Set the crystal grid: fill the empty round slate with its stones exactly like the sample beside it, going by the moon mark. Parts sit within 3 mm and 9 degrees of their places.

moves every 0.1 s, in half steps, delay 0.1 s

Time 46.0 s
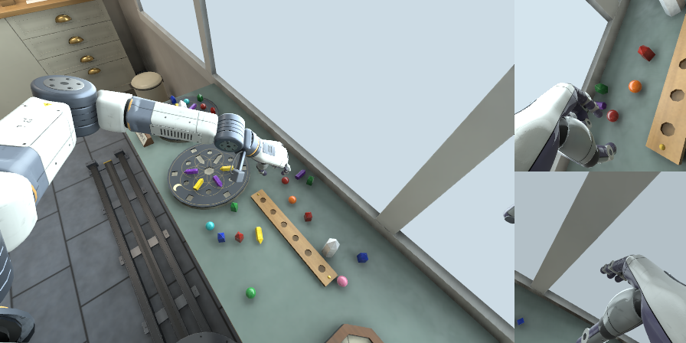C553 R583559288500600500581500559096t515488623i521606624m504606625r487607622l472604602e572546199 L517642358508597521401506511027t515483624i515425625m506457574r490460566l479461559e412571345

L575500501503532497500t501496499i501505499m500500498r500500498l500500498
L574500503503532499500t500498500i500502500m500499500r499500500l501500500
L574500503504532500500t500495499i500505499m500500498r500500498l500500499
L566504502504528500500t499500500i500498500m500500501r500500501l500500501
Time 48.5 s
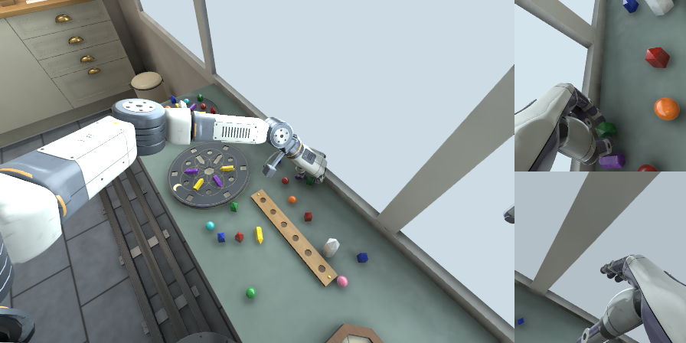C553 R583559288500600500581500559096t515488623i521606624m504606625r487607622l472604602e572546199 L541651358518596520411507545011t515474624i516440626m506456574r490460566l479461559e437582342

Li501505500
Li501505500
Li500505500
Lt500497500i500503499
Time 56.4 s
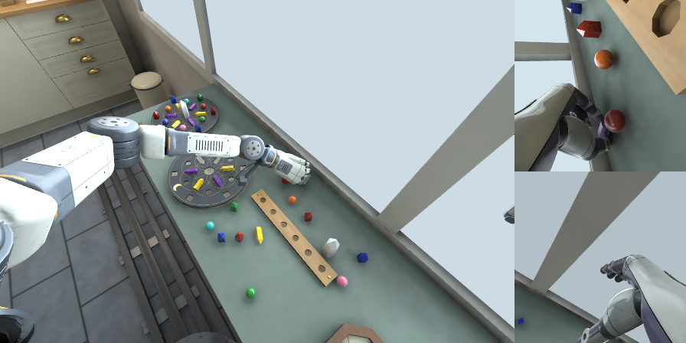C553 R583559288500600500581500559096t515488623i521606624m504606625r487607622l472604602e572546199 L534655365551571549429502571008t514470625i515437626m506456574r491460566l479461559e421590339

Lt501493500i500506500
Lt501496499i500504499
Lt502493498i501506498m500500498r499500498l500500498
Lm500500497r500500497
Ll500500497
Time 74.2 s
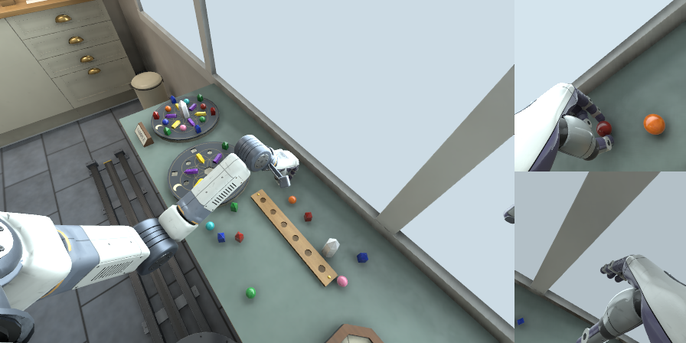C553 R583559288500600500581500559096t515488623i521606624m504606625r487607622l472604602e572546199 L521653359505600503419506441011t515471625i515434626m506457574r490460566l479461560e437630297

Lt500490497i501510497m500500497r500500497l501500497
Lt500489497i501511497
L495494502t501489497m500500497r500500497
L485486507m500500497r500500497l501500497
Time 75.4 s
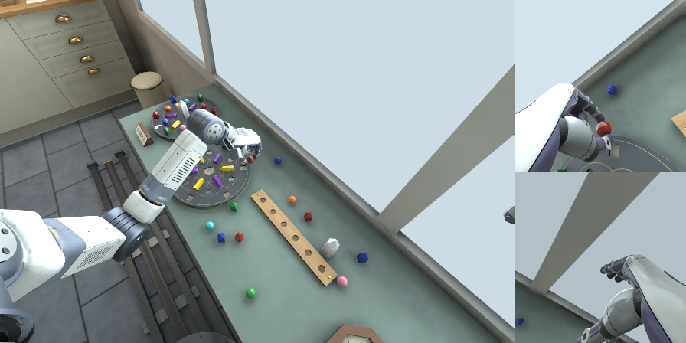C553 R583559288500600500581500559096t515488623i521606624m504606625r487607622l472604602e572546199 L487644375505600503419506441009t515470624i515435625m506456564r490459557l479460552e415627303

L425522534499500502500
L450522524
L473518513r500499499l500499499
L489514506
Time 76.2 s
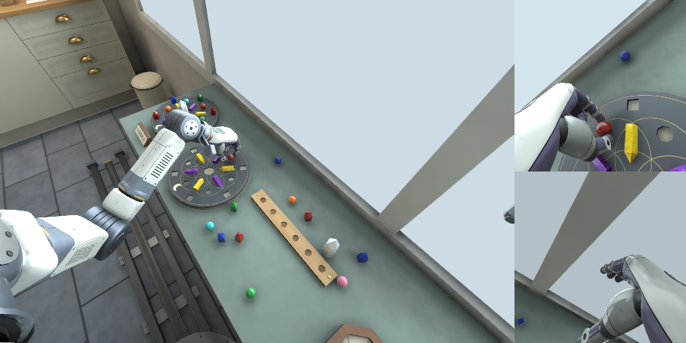C553 R583559288500600500581500559096t515488623i521606624m504606625r487607622l472604602e572546199 L475649381504600503419505441010t515470624i515435625m506455563r490458556l478458551e408626303

hold
L500498500t501495499i501505499
Lt501500500i500501500
L500496500t500502500i500498500
L500494500t500504500i500496500
L500490500t499511500i500489500m500500502r500501502l500501501
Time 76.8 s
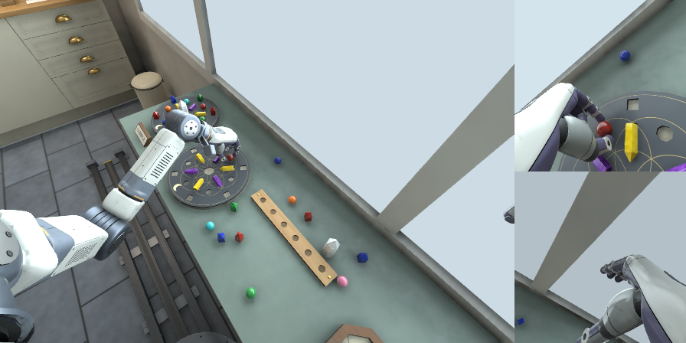C553 R583559288500600500581500559096t515488623i521606624m504606625r487607622l472604602e572546199 L475649381504600503419505441014t516473625i515433625m506455563r490458556l478458551e408626303

L502484501t499511500i500489500m500500506r500503503l501503503
L511472500t500508500i500493500r500501506l501502505
L522460500m500500506r500501504l500501503e520496516
L542462501m500500505r500500503l500500502
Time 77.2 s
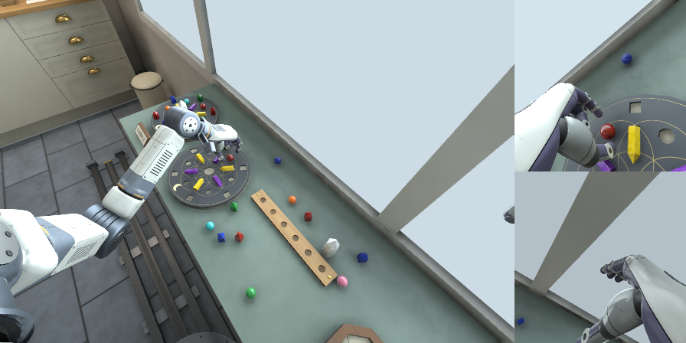C553 R583559288500600500581500559096t515488623i521606624m504606625r487607622l472604602e572546199 L476644381504600503419505441028t515483625i515423625m506456569r490460561l479461555e409625305

L564470501m500501505r500500502l500500502
L588484499r500500502
L601496500r500500502
L610508499r500500502l501500502
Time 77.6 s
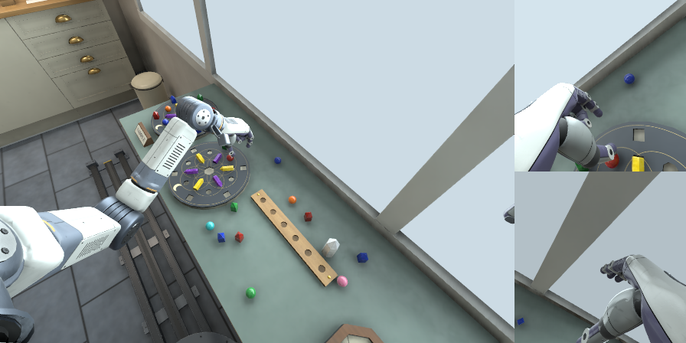C553 R583559288500600500581500559096t515488623i521606624m504606625r487607622l472604602e572546199 L490640381504600503419505441028t515483625i515423625m506457574r490460563l478461557e421624310

L607518500r500500502
L594526500r500500502
L579530500l500500501
L556526500l500500501
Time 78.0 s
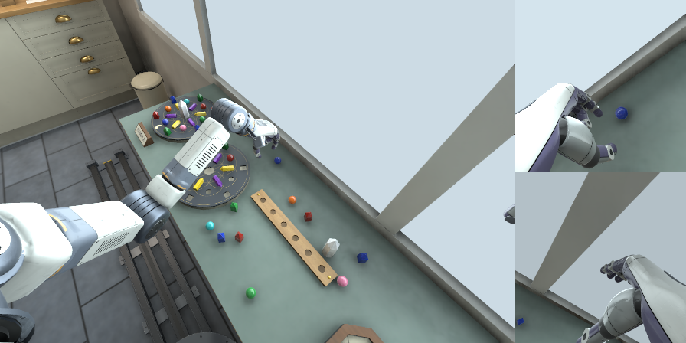C553 R584559288500600500581500559096t515488623i521606624m504606625r487607622l472604602e572546199 L510644381504600503419504441028t515483625i515423625m506457574r490460565l479461559e434622312

L535520498
L515510499
L504506500
hold
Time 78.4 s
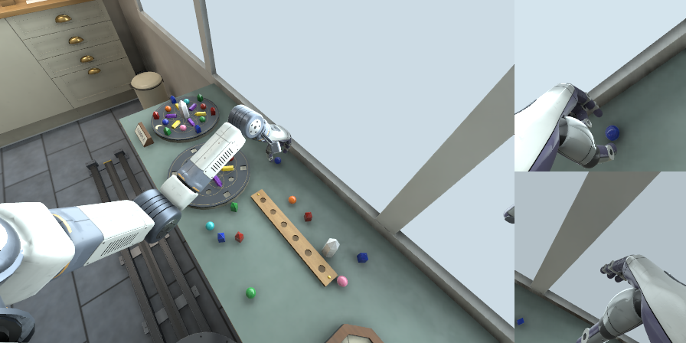C553 R583559288500600500581500559096t515488623i521606624m504606625r487607622l472604602e572546199 L516647380504600503419505441028t515483625i515423625m506457574r490460566l479461559e438622311

hold
hold
L498512499t500495500i500505500
L498524499
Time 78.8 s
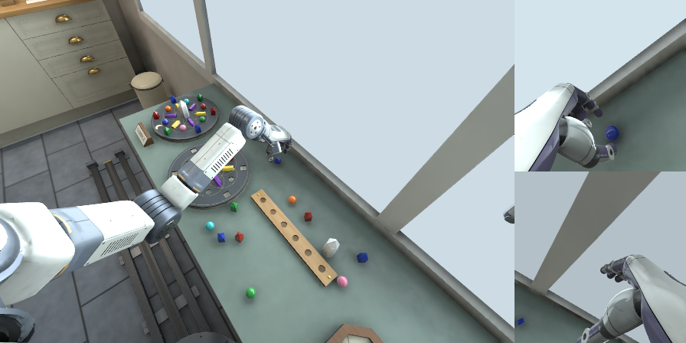C553 R583559288500600500581500559096t515488623i521606624m504606625r487607622l472604602e572546199 L516648380504600503419505441027t515483625i515424625m506457574r490460566l479461559e438622311

L498530499t500495500i500505500
L500524500t500495500i500505500
L500516500t500496500i500505500
Lt500495500i500505500
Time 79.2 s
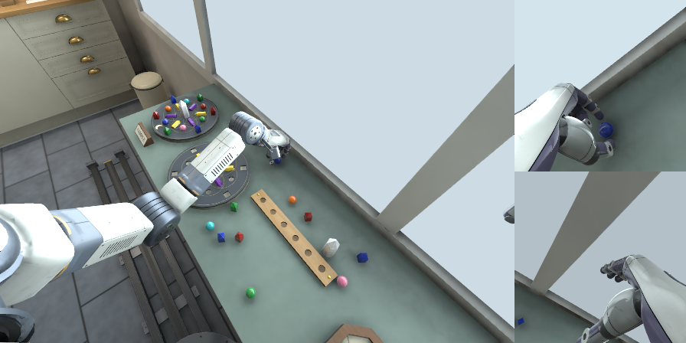C553 R583559288500600500581500559096t515488623i521606624m504606625r487607622l472604602e572546199 L516653380504600503419505441018t515476625i515430625m506457574r490460566l479461559e437623310

L500502500t500495500i500505500
Lt500495500i500505500
Lt499495500i500505500
Lt500499500i500501500
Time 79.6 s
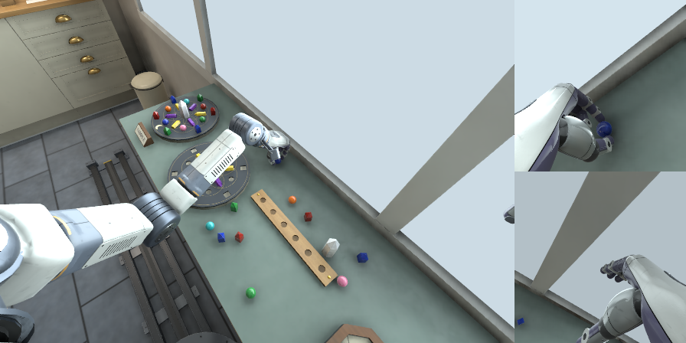C553 R583559288500600500581500559096t515488623i521606624m504606625r487607622l472604602e572546199 L516653380504600503419505441011t515472625i515435626m506457574r490460566l479461559e437623310

Lt500495498i501505498r500500499
Lt501491497i501510497m500500497r500500497l500500497
Lt501489497i501511497l501500497
L493494497m500500497r500500497
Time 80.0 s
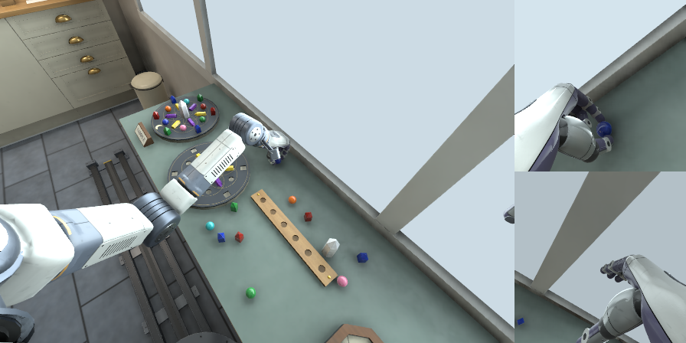C553 R583559288500600500581500559096t515488623i521606624m504606625r487607622l472604602e572546199 L516653380504600503419505441010t515471624i515436625m506456572r490460564l479461557e437623310

L481484493m500500497r500500497l501499498
L458470486m500500497l501500498
L431458478m500500497r500500497l500500498e448514484
L403452469m500500497r500500497l500500498
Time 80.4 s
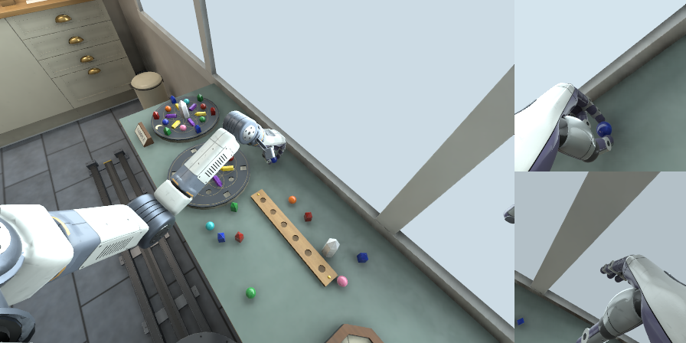C553 R584559289500600500581500559096t515488623i521606624m504606625r487607622l472604602e572546199 L508648378504600503419505441010t515471624i515436625m507456568r490460561l479461555e431625308

L378454462
L364464457m500500497r500499497l500499498
L360480453
L356492451m500500497l500499498e390506435
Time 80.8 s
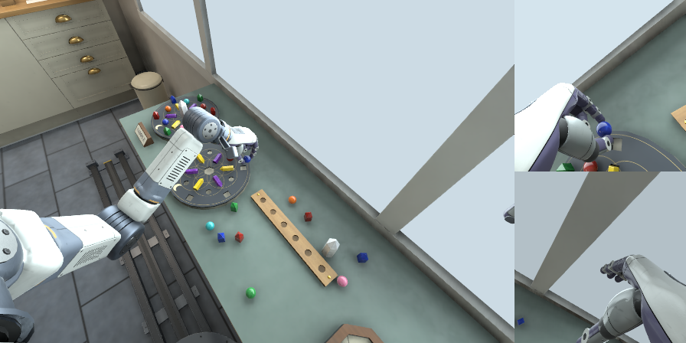C553 R583559288500600500581500559096t515488623i521606624m504606625r487607622l472604602e572546199 L483640370504600504419506441010t515471624i515436625m507456565r490459557l479460552e410627301

L355498453e398502425
L363504456m500499498r499499499l500499499
L367514456
L386522463
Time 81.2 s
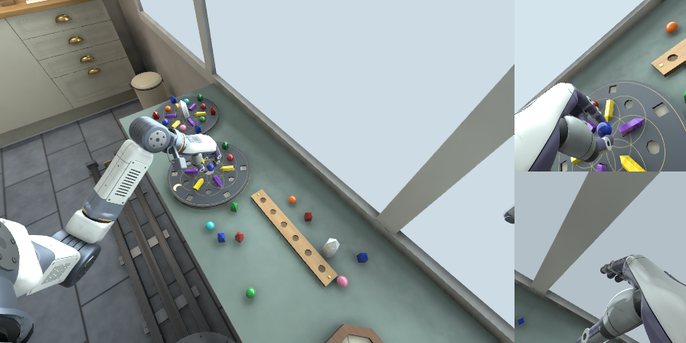C553 R583559288500600500581500559096t515488623i521606624m504606625r487607622l472604602e572546199 L452642360504600503419506441011t515471624i515436625m507455563r490459556l478458551e390627285

L408530471r500498499
L443530482
L469528490
L489520496
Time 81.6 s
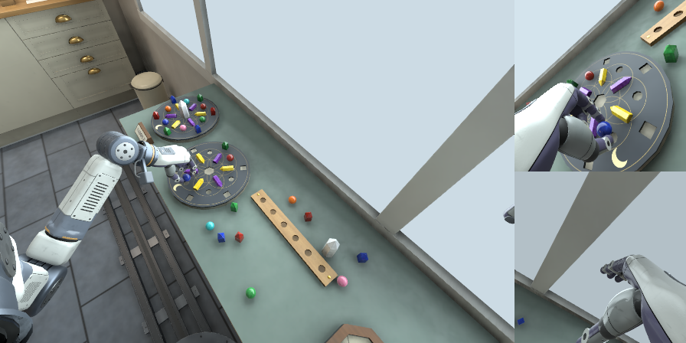C553 R583559288500600500581500559096t515488623i521606624m504606625r487607622l472604602e572546199 L441647356504600503419505441011t515471624i515436625m507455563r490457556l478458551e383626275

L496516499
L498512499
hold
L500502500
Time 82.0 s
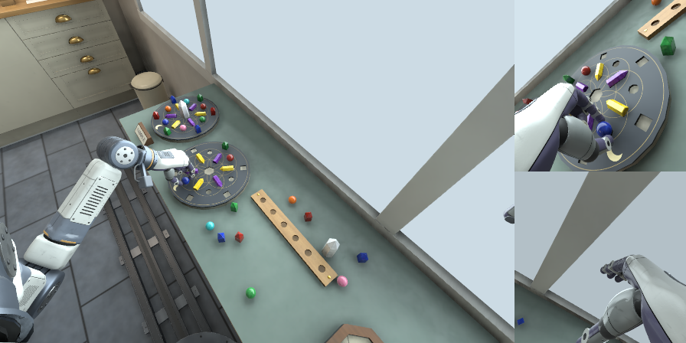C553 R583559288500600500581500559096t515488623i521606624m504606625r487607622l472604602e572546199 L441649356504600503419505441011t515471624i515436625m507455563r490457556l478458551e383626273

L500500500
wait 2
Lt501495499i501505499
L500498500t500499500i500501500
L500496500t500502500i500498500
L500494500t500504500i500496500
L500492500t500510500i500489500m500500502r500501502l500501501
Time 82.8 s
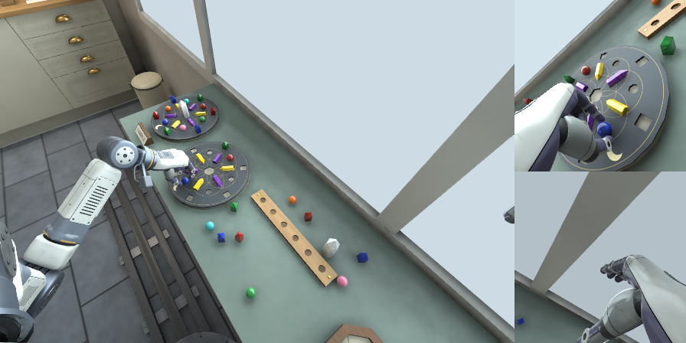C553 R583559288500600500581500559096t515488623i521606624m504606625r487607622l472604602e572546199 L441649356504600503419505441014t515473624i515434625m507455563r490457556l478458551e383626273

L501486498t500511500i500489500m500501507r500503503l501503503
L508478490500504500500t500508500i500492500m500501509r500502506l501502505e502502505
L517474479500512500500m500501507r500501504l500501503
L535480458500522500500m499500505r500500503l500500502
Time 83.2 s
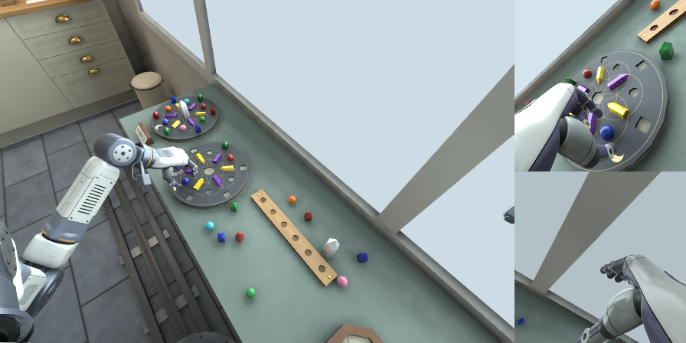C553 R583559288500600500581500559096t515488623i521606624m504606625r487607622l472604602e572546199 L443644353504600503416505446029t515483624i515423626m507457571r490459561l478461555e383626274

L552488436500532500500r500500502l500500502
L570496413500542500500m500500502r500500502
L578500397500550500500r500500502e498500493
L583500388498556499500r500500502l501500502e503502499
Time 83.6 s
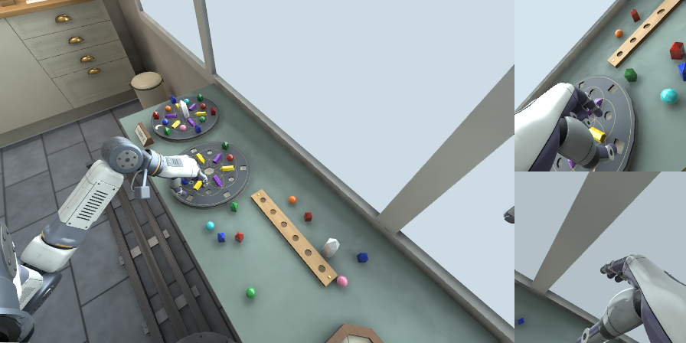C553 R583559288500600500581500559096t515488623i521606624m504606625r487607622l472604602e572546199 L457643335504600502404505473029t515484624i515423626m506457574r490459563l478461557e381625273

L584500386498556499500r500500502e508502507
L583500384498556499500r500500502e511504515
L579500382498554499500l500500501e517508522
L577500382498556499500l500500501e528512528
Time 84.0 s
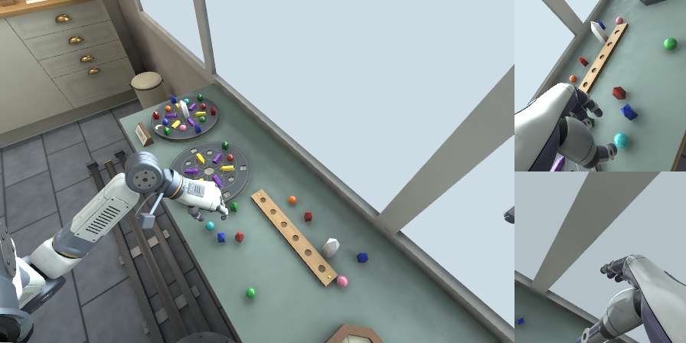C553 R583559288500600500581500559096t515488623i521606624m504606625r487607622l472604602e572546199 L473643311505600500401505511029t515484624i515423626m507457574r490459565l479461559e384626276

L577500382498556499500e540516530
L575502381499556497500e552520531
L573502382499554497500e562522528
L561508395500548500500e563522520
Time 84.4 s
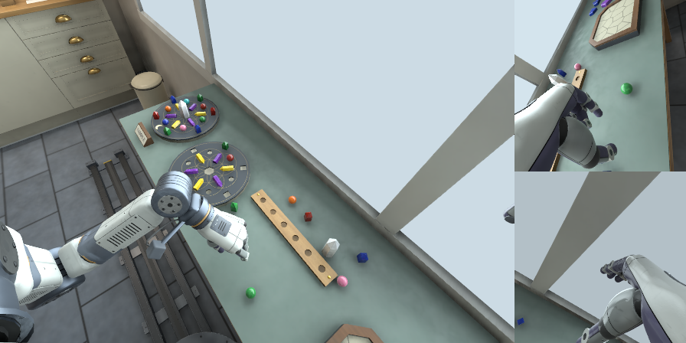C553 R583559288500600500581500559096t515488623i521606624m504606625r487607622l472604602e572546199 L486644291505600498410505544029t515484624i515423626m507457574r490459566l479461560e393630282

L551516410500540500500e558518509
L537518437498528499500e540514500
L524514460498518499500
L511508483
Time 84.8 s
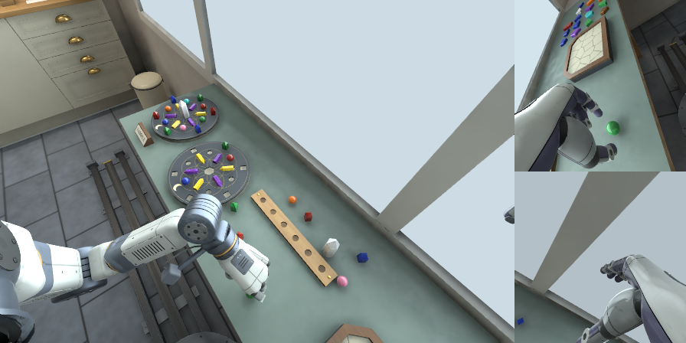C553 R583559288500600500581500559096t515488623i521606624m504606625r487607622l472604602e572546199 L494647277504600497422505562029t515484624i515423626m507457574r490459566l479461560e402632283

hold
hold
hold
L500514500t500495500i500505500
L499528502
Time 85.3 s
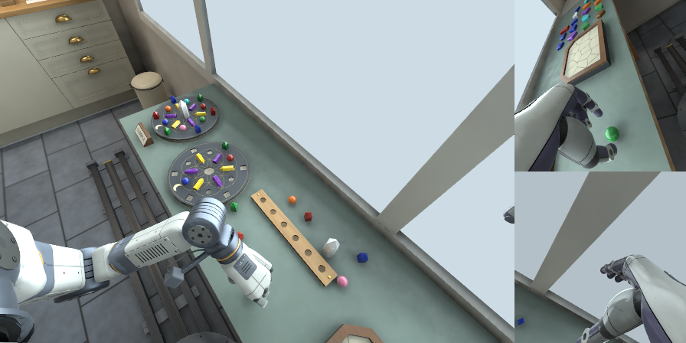C553 R583559288500600500581500559096t515488623i521606624m504606625r487607622l472604602e572546199 L494647276504600497422505563029t515484624i515423626m507457574r490459566l479461560e402633282

L497532501t500495500i500505500
L499522502t500495500i500506500
L500514500t500496500i500506500
L501508498t500496500i500506500
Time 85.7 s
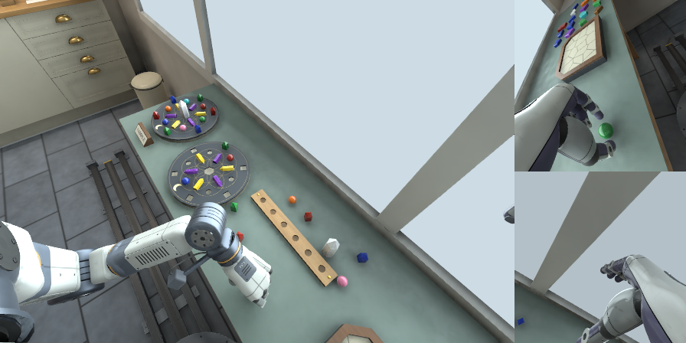C553 R583559288500600500581500559096t515488623i521606624m504606625r487607622l472604602e572546199 L494652276504600497422505562019t515477625i515430626m507457574r490459566l479461560e400632281

Lt500495500i500506500
L500500500i500506500
Lt499495500i500506500
Lt499498499i500503499
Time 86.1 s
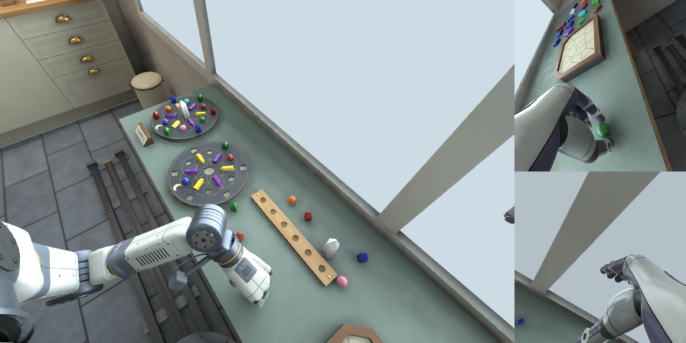C553 R583559288500600500581500559096t515488623i521606624m504606625r487607622l472604602e572546199 L494653276504600497422505563012t515473625i515436626m507457574r490459566l479461560e400632281

Lt500494498i501507498m500500499r500500499l500500499
Lt501489497i502510496m500500497r500500497l501500497
Lt502488497i502510497
L500494506i502511497m500500497r500500497
